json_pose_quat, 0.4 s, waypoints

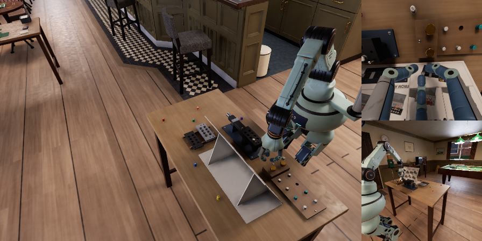R 482 241 122, 0 0 -100, 51 86 0, 18, tips 0 -17 147, 15 8 147, -15 8 147. Base. Camera 1058 739 1003, -24 -70 -67, -92 39 -8
{"arm": {"position": [0.482, 0.241, 0.122], "rotation": [0.002, 0.265, 0.964, -0.002], "gripper": 0.018, "thumb": [0.000, -0.017, 0.147], "index": [0.015, 0.008, 0.147], "middle": [-0.015, 0.008, 0.147]}, "base": [0.000, 0.000, 0.000]}

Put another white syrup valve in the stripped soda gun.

{"arm": {"position": [0.457, 0.314, 0.062], "rotation": [0.000, 0.441, 0.898, 0.002], "index": [0.014, 0.009, 0.146]}}
